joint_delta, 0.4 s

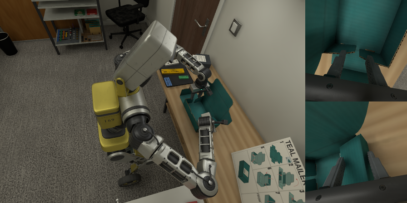R joints 76 54 -87 119 48 -58 81, 499 -144 67, 60 27 -76, 1 -95 -33, 48. L joints 94 21 -97 86 92 -83 -26, 485 58 74, 5 -1 -100, -100 1 -5, 41. Torso joints 366. Base. Camera -23 -491 919, 21 55 -81, 96 -27 7

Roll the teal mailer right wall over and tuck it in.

R517407429476406350510489 L488498492493498505496501 B500500500
